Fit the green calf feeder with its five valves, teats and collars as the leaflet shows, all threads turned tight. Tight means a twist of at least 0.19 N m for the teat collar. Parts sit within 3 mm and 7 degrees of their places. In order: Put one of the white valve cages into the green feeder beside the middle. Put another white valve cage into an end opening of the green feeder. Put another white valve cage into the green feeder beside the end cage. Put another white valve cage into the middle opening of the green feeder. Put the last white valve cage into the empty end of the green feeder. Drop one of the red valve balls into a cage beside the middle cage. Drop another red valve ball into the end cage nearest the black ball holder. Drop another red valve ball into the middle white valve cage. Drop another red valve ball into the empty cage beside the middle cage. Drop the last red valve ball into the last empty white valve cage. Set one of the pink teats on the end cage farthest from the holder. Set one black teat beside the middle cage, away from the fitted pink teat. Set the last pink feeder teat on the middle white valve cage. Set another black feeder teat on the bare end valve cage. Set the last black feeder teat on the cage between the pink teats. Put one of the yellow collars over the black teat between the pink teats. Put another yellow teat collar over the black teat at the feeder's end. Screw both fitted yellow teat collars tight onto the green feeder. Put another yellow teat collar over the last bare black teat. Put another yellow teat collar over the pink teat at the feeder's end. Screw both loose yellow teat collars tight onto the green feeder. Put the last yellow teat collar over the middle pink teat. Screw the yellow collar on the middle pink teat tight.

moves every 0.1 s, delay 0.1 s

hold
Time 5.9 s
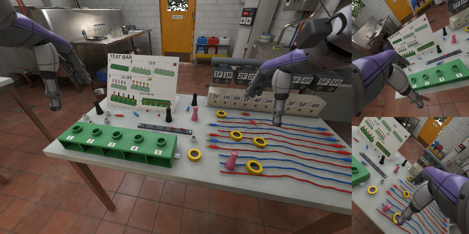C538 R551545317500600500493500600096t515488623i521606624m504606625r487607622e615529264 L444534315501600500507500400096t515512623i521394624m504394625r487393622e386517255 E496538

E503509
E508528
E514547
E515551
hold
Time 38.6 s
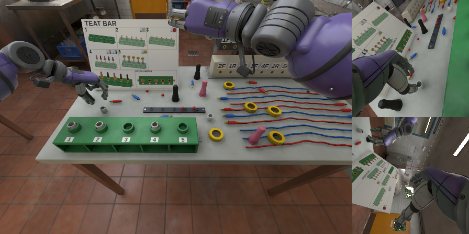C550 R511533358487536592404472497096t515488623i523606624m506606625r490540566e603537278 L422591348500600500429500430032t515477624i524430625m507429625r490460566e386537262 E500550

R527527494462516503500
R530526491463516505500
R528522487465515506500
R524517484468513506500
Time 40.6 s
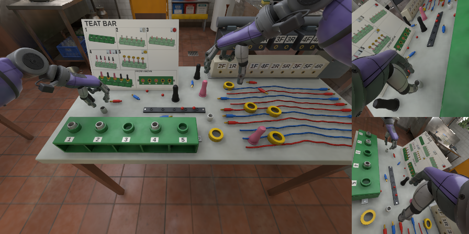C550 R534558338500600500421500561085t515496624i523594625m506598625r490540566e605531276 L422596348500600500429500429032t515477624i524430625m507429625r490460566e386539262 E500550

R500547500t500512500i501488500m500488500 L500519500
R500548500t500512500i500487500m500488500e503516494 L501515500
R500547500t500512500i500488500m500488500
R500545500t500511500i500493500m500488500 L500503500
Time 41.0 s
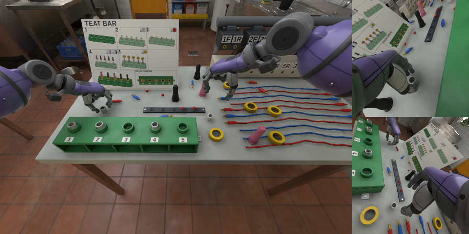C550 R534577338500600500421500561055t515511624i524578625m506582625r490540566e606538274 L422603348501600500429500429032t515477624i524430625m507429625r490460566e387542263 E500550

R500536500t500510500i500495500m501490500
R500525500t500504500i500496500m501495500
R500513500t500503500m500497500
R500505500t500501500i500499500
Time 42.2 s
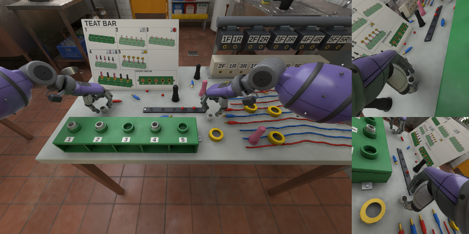C550 R534598338500600500421500561032t515524624i524570625m506570625r490540566e606547272 L422604348501600500429500429032t515477624i524430625m507429625r490460566e387542263 E500550

R500515500
R500508500
hold
hold
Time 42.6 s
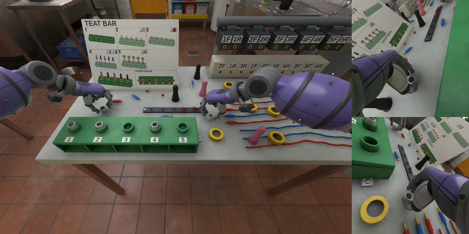C550 R534603338499600500421500562032t515524624i524571625m506570625r490540566e605550271 L422604348501600500429500429032t515477624i524430625m507429625r490460566e387542263 E500550

hold
Rt500504500i500496500m500495500 Lt500495500i500504500m500504500
hold
Rt500504500i500496500m500495500 Lt500495500i499504500m500504500
Rt500503500i500496500m500495500 Lt500496500i499504500m500504500
Rt500503500i500496500m500495500 Lt500496500i500504500m500504500
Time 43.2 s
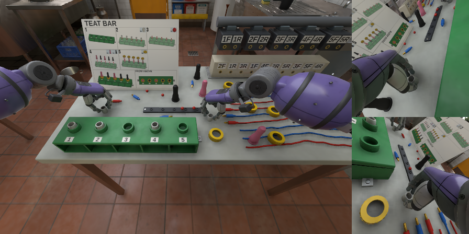C550 R534603338499600500421499562024t515527624i524567625m506566625r490540566e605550271 L422604348501600500429500429024t515472624i524434625m507433625r490460566e387542263 E500550

Rt500503500i500496500m500495500 Lt499496500i500504500m500504500
Rt500499500i500495500m500499500 Lt500501500i500499500m500504500
Ri500499500m500499500 Lt500496499i500501500m500501500
Rt500506498i500499499m500497498r500500499 Lt501490497i499504499m500502499r500500498
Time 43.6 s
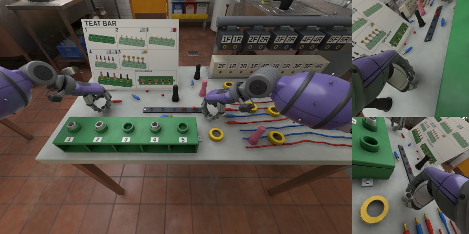C550 R534603338499600500421499562019t515528624i524562626m506561626r490540566e605550271 L422604349501600500429501429019t515471625i524437625m507437625r490460566e387542263 E500550

R500498500t501512497i499498499m500495498r500500497 L500498500t501488497r500500497
R499488499500498500500t501510498 L501488499500501500500t501492498m499503498r500500497e498491500
R497476498500496500500t500509498i499496499r500500497e502487503 L503476497500503500500t501492498m499504498r500500497
R491465493500494500500m500495498r500500497 L511465490500504500500i500505498m500505498r500500497
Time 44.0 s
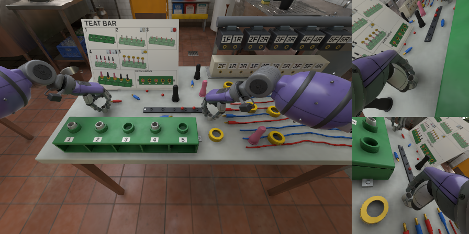C550 R534602338499600500421500561017t516530624i524563625m506561625r490540564e606549271 L422602348500600500429500430017t515468624i523436625m506436625r490460563e387541263 E500550

R484461487500494500500t500509498r500500497 L519462482500505500500t501491497i500506498r500500497
R475461480500493500500r500500497 L527464475500506500500t501490497r500499497
R470467475500493499500i499495499m499494498r500501497 L531471471499506500500t501488497i499506499m500505499r500499497
R465472472500492500500 L536476469499506500500t502487496m499506498
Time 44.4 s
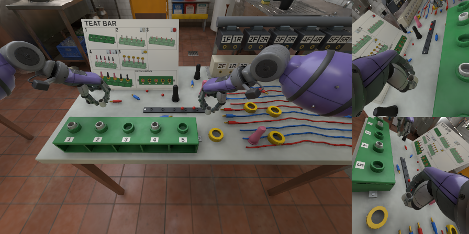C550 R528587333499600500416499554016t516530624i523563625m507561625r490540560e606544273 L429588342500600500424500435016t515468624i524437625m507437625r490459559e384536259 E500550

R464478471500493500500t500511497i499494498m499494497r500501498 L536481468500506500500i498507498r500499498
R463483470500493500500t501513496m500494497r500501498 L537483467500507500500m499507497
R464489471499493500500e485495515 L537485466499506500500r500499499
R472500478499494501500t500513496r500501499 L538489465499506499500
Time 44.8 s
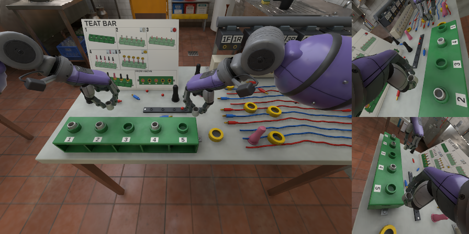C550 R514577321500600501411500545016t516530624i523562625m506560625r490542557e601541278 L444579329500600501419500441016t515468624i524437625m506437625r490458557e382533256 E500550

R484510487500496500500 L536495468500506499500
R492510493 L528504475500505499500
R497504498500499501500 L518510484500504500500
L508509493499502500500
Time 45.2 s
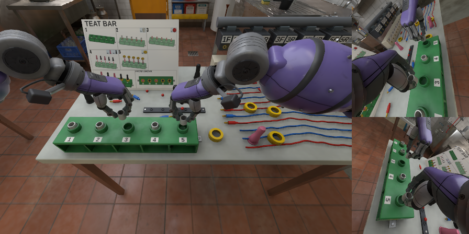C550 R505579314500600500408500539016t515531624i523562625m506561625r490543556e597542282 L458577316500600500414500448016t515468624i523437625m506437625r490458556e382533256 E500550

hold
hold
hold
R500507500500500499500 L498507499e499498498
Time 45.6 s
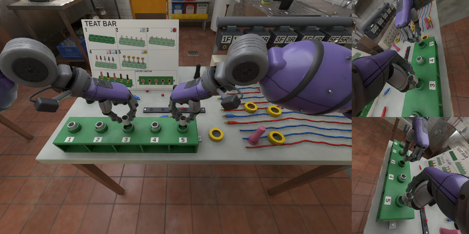C550 R505579314499600500408499539016t515531624i523562625m506561625r490543556e598542281 L460579314500600500414500450016t515468624i523437625m506437625r490458556e382533257 E500550

R500513500 L498513499
R500514499500500499500 L498514499501500500500
R501512500 L499512500
R500510500 L500511500
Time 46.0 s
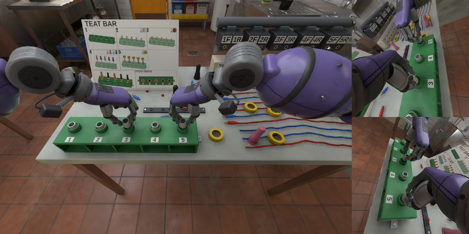C550 R505583314500600500408500539016t515531624i523562625m506561625r490543556e597544281 L460583314500600500414500450016t515468624i523437625m506437625r490458556e382534256 E500550

R500510500 L500510500
R500506500 L500506500
hold
hold
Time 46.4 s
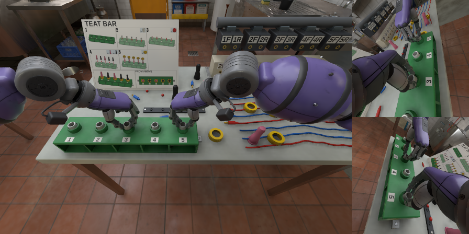C550 R505587314500600500408500539016t515531624i523562625m506561625r490543556e597546281 L460587314500600500414500450016t515468624i523437625m506437625r490458556e382535255 E500550

Rt500506498i500497499m500497499 L500501500t500494498i500504499m500503499
Rt500499500i500499500m500499500 Lt500501500i500501500m500501500
Ri500501500m500501500 Li500499500m500499500
Rt500499500i500502500m500502500 Lt500501500i500498500m500498500
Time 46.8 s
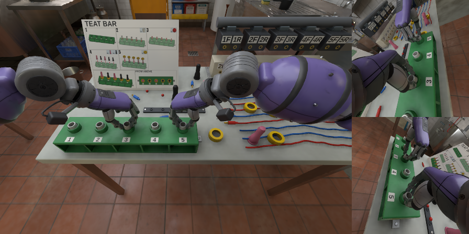C550 R505587314500600500408500539017t515529624i524562625m506561625r490543556e598546281 L460587314500600500414500450017t515470624i524437625m506437625r490458556e382535256 E500550

Rt500499500i500503500m500503500 Lt500501500i500497500m500497500
Rt500498500i500503500m500503500 Lt500502500i500496500m500497500
Rt500495500i500505500m500507500r500499504 Lt500505500i500492500m500495500r500501504
R500498501500501500500t500496500r500499505 L500498501r500502506
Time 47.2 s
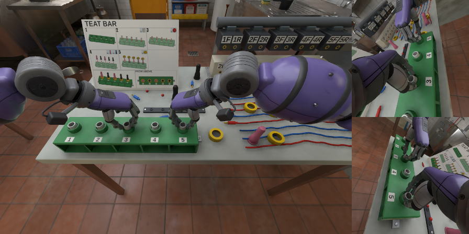C550 R505587314500600500408500539022t515528624i524565625m506564625r490543556e598546281 L460587314500600500414500450022t515471624i523436625m506434625r490458556e382535256 E500550

R501488504500505500500i500503500r500499505 L502489505500498500500i500497500m501496501r500502506
R504479510500510500500r500499505 L505480512500496500500t500502500r500501505
R510483527500516500500i500501500r500499505 L511483528500493500500r500500504
R517494543500521500500 L517492544500492500500
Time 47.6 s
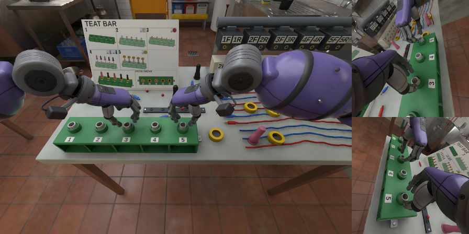C550 R506583316500600500411500545031t515524624i524570625m506570625r490541562e598544281 L461583316500600500415500448031t515476624i524429625m506430625r490460563e383534257 E500550

R520504553500522500500e496497504 L521501554500491500500e528502541
R521510554500522500500e494499506 L522505555500491500500e531501539
R520515550500522500500 L521506554501491500500
R518520546500522500500 L521508554501491500500
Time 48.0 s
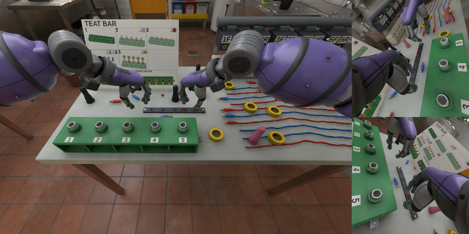C550 R513583335500600499428501569031t515524624i524570625m506570625r490541566e596543283 L468582336500600500422500438032t515477624i524429625m507430625r490460566e393535273 E500550

R513523534501518500500 L521509553501491500500
R508524521501513500500 L521512554501491500500
R503516508501507500500 L520515552501491500500e545505527
R501507502 L519519549501491500500e547505524
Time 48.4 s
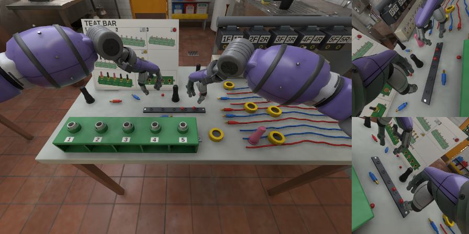C550 R519591350500600499448501585031t515524624i524570625m506570625r490541566e592546284 L477585358500600499430500429032t515477624i524429625m507430625r490460566e409537286 E500550

L514521537501492500500
L509522524501494500500
L504515511
hold
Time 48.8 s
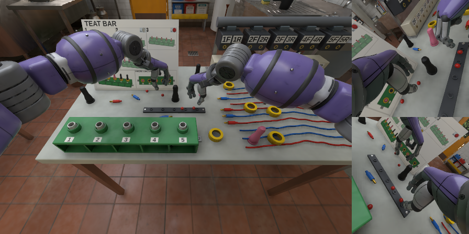C550 R519593351500600499450500587031t515524624i524570625m506570625r490541566e592547284 L482593373501600499438500421032t515477624i524429625m507430625r490460566e425540294 E500550

hold
hold
R499510500t500504500i500495500m500495500 L500510501t500495500i500503500m500505500
R499520500 L499520501500499501500
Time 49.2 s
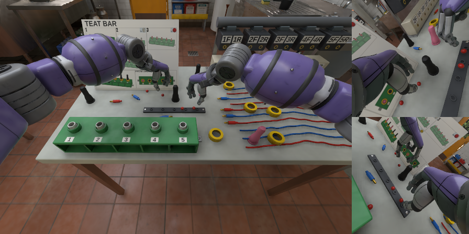C550 R519593351500600500450500587031t515524624i524570625m506570625r490541566e592547285 L483595374500600500439500421032t515477624i524429625m507430625r490460566e426541294 E500550

R499526500t500501500i500499500m500499500 L500526500i500503500
R501523501t500504499i500499499m500498499 L500522501t500499500i500499500
R500519500t500500501i500499500m500499500 L500519500t501495499i500502500m500503499r500500499
R500514500t500501500m500498500 L500513500t500501500i500500501m500501500r500500501
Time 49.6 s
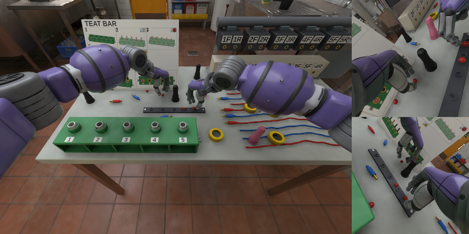C550 R519601351500600499450501587024t515527624i524567625m506566625r490541566e591551284 L483604374500600500439500420024t515472624i524432625m506434625r490460566e428545294 E500550

R500508500t500506499i499496500m500496499r500500498 L500508500t500497499i500502500m500502499r500500499
R500503500t500501500i500499500m500501500r500499500 Lt500502500i500502500m500499500r500500501
Ri500501500r500500501 Lt500501501
Rt500497501m500502501r500500501 Lt500502501
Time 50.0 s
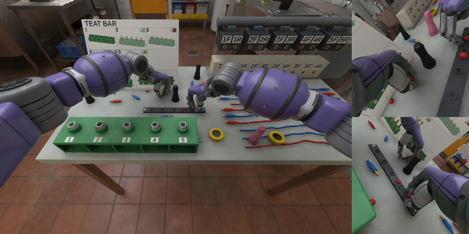C550 R519605351500600500450500587017t515531624i523563625m506563625r490540565e590553283 L483607375500600500439500420020t515470623i524434625m506436625r490460566e429547294 E500550

Rt500501500i500498500m500498500 Lt500499500i500502500m500502500
Rt500505500i500496500m500495500 Lt500495500i500505500m500504500
R500499500m500495500 Lm500504500
Rt500504500i500496500m500495500 Lt500496500i500505500m500504500
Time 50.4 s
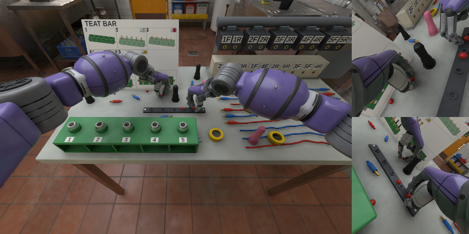C550 R519605351500600500450500587015t515532624i523562625m506562625r490540566e590553283 L483607375500600500439500420016t515469624i524438625m506438625r490460566e429547294 E500550

Rt500504500i500496500m500495500 Lt500496500i500505500m500504500
Rt500504500i500496500m500495500 Lt500496500i500505500m500504500
Rt500499500i500496500m500497500 Lt500496500i500505500m500505500
Rt500501499i500499500m500499499 Lt500498499i500501499m500500499
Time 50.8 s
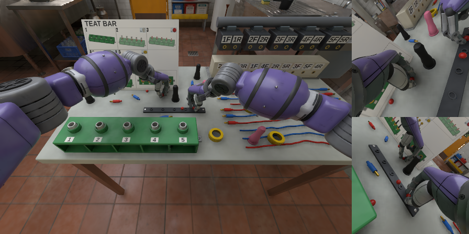C550 R519605351500600500450500587008t515535625i524558625m506557626r490540566e590553283 L483607375500600500439500420008t515466625i524443626m507442625r490460566e429547294 E500550

Rt500507498i500499499m500498498r500500499 L500501500t501493498i499502499m500501499r500500498
Rt500509498m500498499r500500497 Lr500500497
Rt500507498 Li499503499m500503499r500500497
Ri499497499m500497499r500500497 Li499504499r500500497
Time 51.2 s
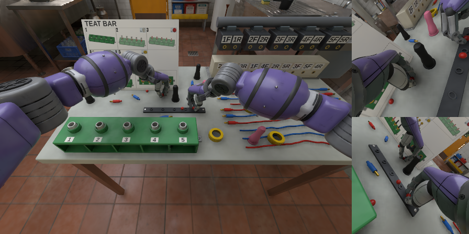C550 R519605351500600500450500587007t515536624i524558625m506557625r490540564e590553283 L483607375500600500439500420007t515464624i524443626m507442625r490460564e429547294 E500550

R500499500500499500500t500504499m500496498r500500497 L500499499r500500497
R499489497500496500500r500500497e504491501 L497489495500501500500r500500497
R498478493500492500500 L492478490
R493469483501487500500t501506498r500501498 L482473478500502500500r500499498e463485488
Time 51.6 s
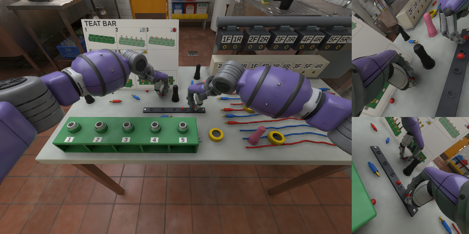C550 R519602350500600500447500585007t515535624i524558625m507557625r490540560e591552283 L482604373500600500439500421007t515465624i523443626m507442625r490459560e428546293 E500550

R489466472500483500500 L473475466500503500500e451485480
R486466465500482500500 L468479459500503500500e448486474
R485468463500482500500 L467481457
R485469461499482500500 L467482456499502500500
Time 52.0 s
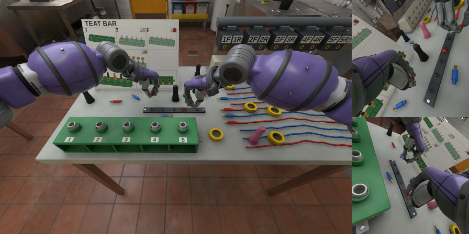C550 R514589339500600501429499570006t516536624i524558625m507557625r490541559e595546282 L472595360499600501436501423007t515465624i523443626m507442625r490459559e410541287 E500550

R485471460499481500500 L466483456499503500500
R484473459499481500500 L465483456499503500500
R484479459499482500500 L465484455499503500500
R487492468499486500500 L466484455499503500500
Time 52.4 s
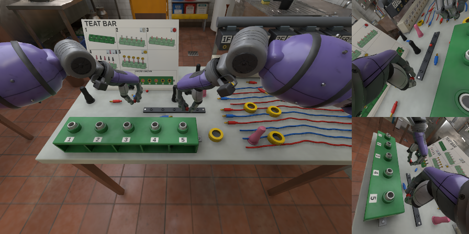C550 R508577322500600501413500550006t516536624i524558625m507557625r490541559e597541282 L458588341499600501434500425007t515465624i523443626m507442625r490459559e393537272 E500550

R492504479500490500500 L467485456499503500500
R496507490500494500500e500500500 L466485456499503500500
L468485458499503500500
R500500500499500500500 L473487465
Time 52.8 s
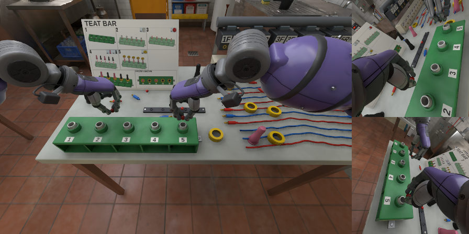C550 R505578314500600501408500538006t516536624i524558625m507557625r490541559e597541282 L444581323499600501431500428007t515465624i523443626m507442625r490459559e380533252 E500550

L480490475499502500500
L489495487
hold
L500500500
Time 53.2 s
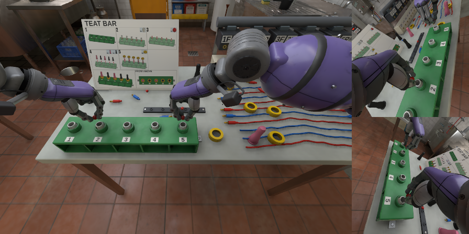C550 R505578314500600500408500538006t516536624i524558625m507557625r490541559e597541282 L438578314499600501429500429007t515465624i523443626m507442625r490459559e376530239 E500550

hold
R500501500 L500501500
R500508500 L500508500499500499500
R500515500 L500515499
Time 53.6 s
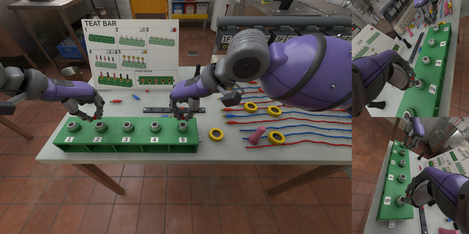C550 R505578314500600500408500538006t516536624i524558625m507557625r490541559e597541282 L438578314499600501429500429007t515465624i523443626m507442625r490459559e376530239 E500550

R500517500 L500517499
R500513500 L500513500
R500508499 L500507500
L500503500
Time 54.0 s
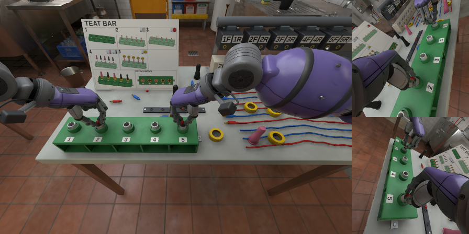C550 R505584314500600500408500538006t516536624i524558625m507557625r490541559e597543281 L438584314500600500429500429007t515465624i523443626m507442625r490459559e376531239 E500550

Rt499505499
L500500500
Rt500504499i500498500m500498500 Lt500496499i500503499m499502500
Rt500502500i500499500m500499500 Lt500499500i500501500m500501500
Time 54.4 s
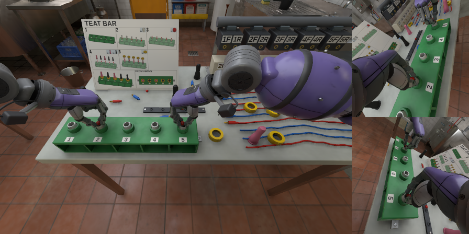C550 R505584314500600500408500538007t515535624i524558625m507557625r490541559e598544281 L438584314500600500429500429007t515465625i523443626m507443625r490459559e376531239 E500550

Rt501500500i500501500m500501500 Lt500501500i500499500m500499500
R500500501t500499500i500502500 Lt500501500i500498500m501498500
Rt500498500i500502500m500502500 Lt500502500i500498500m500497500
Rt500497500i500503500m500503500 Lt500502500i500497500m500497500
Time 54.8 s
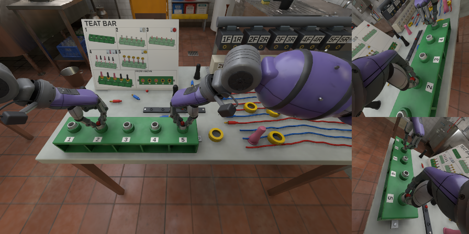C550 R505584314500600500408500538010t515534625i524559625m507558625r490541559e598544281 L438584314500600500429500429010t515466625i524442626m507441625r490459559e376531239 E500550

Rt500495500i500505500m500507500r500500501 Lt500505500i499493500m500494500r500500501
Rr500499504 Li500494500m500494500r500501504
Ri500503500r500499505 Lm500497500r500501505
Rr500499505 Lr500501505
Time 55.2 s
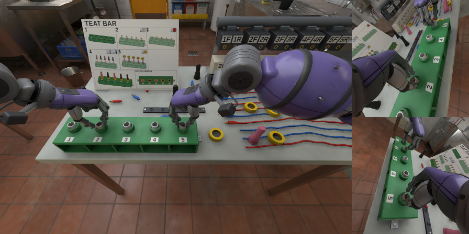C550 R505584314500600500408500538020t515529625i524564625m507565625r490541561e597544281 L438584314500600500429500429021t515471625i523435626m507435625r490459562e376531239 E500550

R501499500t500499500 L500498500
R505491500500501500500r500500502 L500488500r500500502
R512481500501503500500 L500477500500501500500
R524475500501505500500 L500472500500502500500
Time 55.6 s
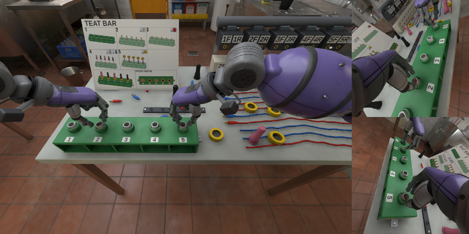C550 R507582314500600500408500539021t515529625i524565625m507565625r490540566e598543281 L438581314500600500429500429022t515472625i524435626m507435625r490460566e376531239 E500550

R536475500500506500500 L500474500
R543476501499507500500 L500484500
R546478501499506500500
R546480501500506500500e526485468
